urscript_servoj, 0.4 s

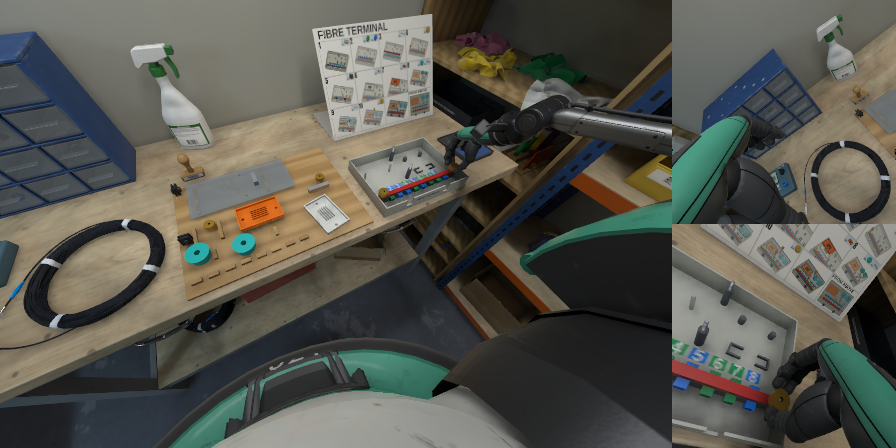R joints 51 93 -64 99 80 -37 16, 464 -494 954, 0 1 -100, 100 -5 0, 21, tips 18 28 125, 24 63 126, 7 65 125, -10 40 66, -21 39 59. L joints 94 86 -41 117 89 -105 37, 361 378 1302, 0 -1 -100, -99 -16 0, 96, tips 15 12 123, 21 -106 124, 4 -106 125, -13 -107 122, -28 -104 102. Torso joints 319. Base. Head -18 52. Camera 95 -23 1364, 54 -19 -82, -30 -95 2
servoj([0.8882, 1.6208, -1.1193, 1.7323, 1.4018, -0.6504, 0.2728]) # right
rq_move(198) # right
set_thumb([0.018, 0.028, 0.125]) # right
set_index([0.024, 0.063, 0.126]) # right
set_middle([0.007, 0.065, 0.125]) # right
set_ring([-0.010, 0.040, 0.066]) # right
set_little([-0.021, 0.039, 0.059]) # right
servoj([1.6331, 1.5025, -0.7138, 2.0366, 1.5523, -1.8360, 0.6391]) # left
rq_move(0) # left
set_thumb([0.015, 0.012, 0.123]) # left
set_index([0.021, -0.106, 0.124]) # left
set_middle([0.004, -0.106, 0.125]) # left
set_ring([-0.013, -0.107, 0.122]) # left
set_little([-0.028, -0.104, 0.102]) # left
set_torso([0.319])
set_base([0.000, 0.000, 0.0000])
set_head([-0.3074, 0.9065])

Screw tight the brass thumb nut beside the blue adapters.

servoj([0.8883, 1.6207, -1.1192, 1.7304, 1.4030, -0.6500, 0.2700]) # right
rq_move(165) # right
set_thumb([0.015, 0.022, 0.124]) # right
set_index([0.024, 0.071, 0.126]) # right
set_middle([0.006, 0.072, 0.125]) # right
set_little([-0.021, 0.040, 0.060]) # right
set_base([0.000, 0.000, -0.0002])
